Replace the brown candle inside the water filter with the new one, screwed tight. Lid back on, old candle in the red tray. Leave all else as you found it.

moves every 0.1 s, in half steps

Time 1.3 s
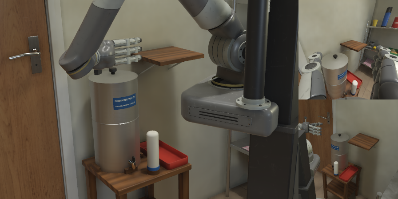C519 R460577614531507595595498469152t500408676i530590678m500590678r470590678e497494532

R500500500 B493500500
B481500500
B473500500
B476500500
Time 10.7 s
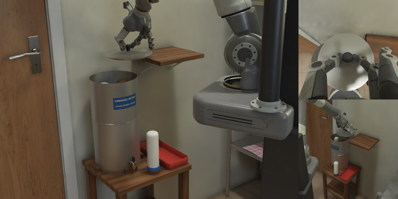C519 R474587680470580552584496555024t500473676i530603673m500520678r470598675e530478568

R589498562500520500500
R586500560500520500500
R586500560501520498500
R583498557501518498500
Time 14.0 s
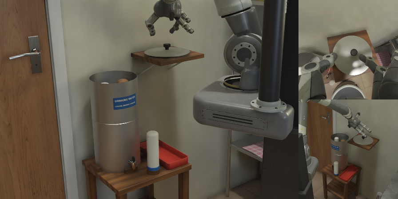C519 R508576699486580559596496528064t500455676i530624657m500543678r470620661e533478570

R498500499t500477505i500485512m500522504r500490508
Rt500462502i500475517m500532502r500476516
Rt500459498i500472517m500540498r500472517
Rt500473497i500478511r500479511
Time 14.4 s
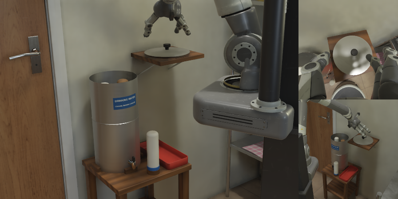C519 R507576698486580559596496528127t500424680i530603673m500574681r470603673e533478570

Rr500488505
Rt500492497i500495502
Rt500495498m500502499
R500500500498500499500t500501498i500495500m500497499r500495500
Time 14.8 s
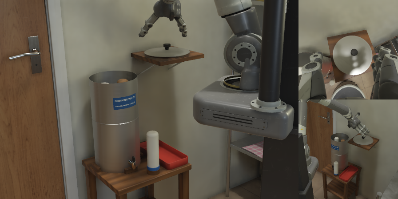C519 R507576698486580559596496528152t500409677i530591678m500590679r470591678e533478570

R491502495495492496500t500511499i500488500m500489499r500487500
R481502492492484494500i500488500m500489500r500488500
R476502488488478493500t500510500i500489500m500489500r500489500
R473502486486476491500t500508500i500489500m500488500r500489500
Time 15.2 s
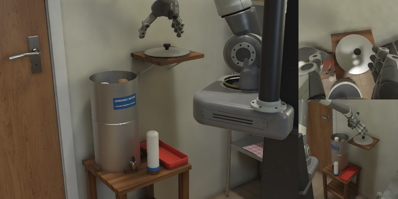C519 R504577696484584553592494538135t500419676i530578678m500578678r470578678e533478572

R472504487486476491500t500507500i500489500m500489500r500488500
R470506486485474490500t500506500i500489500m500489500r500489500
R472506487486474489500t500506500i500489500m500488500r500489500
R472506487488474490500t500507500i500489500m500488500r500488500
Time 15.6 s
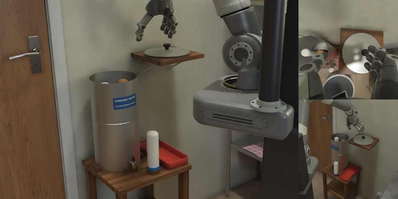C519 R497578693482590540583492556115t500427677i530565678m500564678r470564678e531480576

R470506486488474490500t500508499i500489500m500488500r500488500
R469508488487476487500t500509499i500488500m500488500r500488500
R469510488487476487500t500510499i500488500m500488500r500488500
R467512486489474488500t500510500i500488500m500488500r500488500
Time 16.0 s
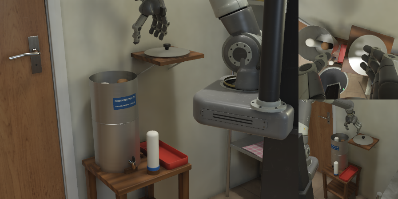C519 R490580690484595528569490572091t500436676i530551678m500550678r470550678e527483580

R472510487489476488500t500511500i500488500m500489500r500489500
R470512486490476487500t500511500i500495500m500495500r500495500
R469514485490476487500t500511500i500495500m500496500r500496500
R469514485489476486500t500512500
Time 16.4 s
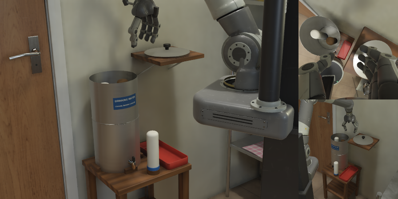C519 R484583686489598518553490584070t500447676i530542678m500541678r470541678e522487584

R469514488491474485500t500507500i500499500m500499500r500499500
R469516488491474485500t500505499i500495499m500495499r500495499
R470516486493476484500t500503500i500499500m500499500r500499500
R470518486493476484500t500504500i500498500m500498500r500498500
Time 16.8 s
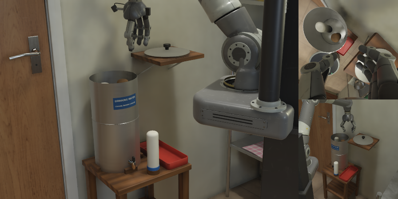C519 R477586683498599511535491593059t500455675i530538678m500538678r470538678e515492588

R469518485493476484500t500511498i500495499m500495499r500496499
R469520485494476485500t500502500i500499500m500499500r500500499
R469522485495476483500t500501500i500502500m500502500r500502500
R469520485495476483500
